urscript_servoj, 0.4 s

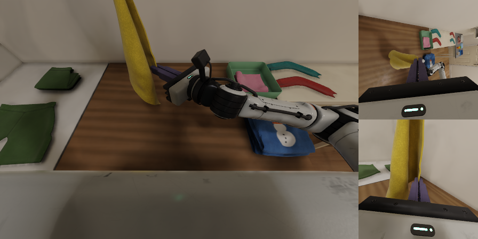R joints 59 34 -75 128 5 -48 62, 488 76 173, 69 70 -18, 71 -70 1, 3. L joints 115 46 -69 83 125 -91 -122, 471 133 405, 19 -65 -74, 0 -75 66, 3. Torso joints 268. Base. Head 0 58. Camera 139 0 422, 53 0 -85, 0 -100 0
servoj([1.0361, 0.5932, -1.3079, 2.2389, 0.0786, -0.8447, 1.0870]) # right
rq_move(249) # right
servoj([2.0129, 0.7981, -1.1991, 1.4421, 2.1776, -1.5915, -2.1365]) # left
rq_move(249) # left
set_torso([0.268])
set_base([0.000, 0.000, 0.0000])
set_head([0.0016, 1.0178])

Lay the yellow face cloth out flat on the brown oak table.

servoj([1.1491, 0.6553, -1.3443, 2.2804, 0.2319, -0.8625, 1.0426]) # right
rq_move(255) # right
servoj([2.0006, 0.8234, -1.1881, 1.4732, 2.1853, -1.5886, -2.1619]) # left
rq_move(255) # left
set_torso([0.269])
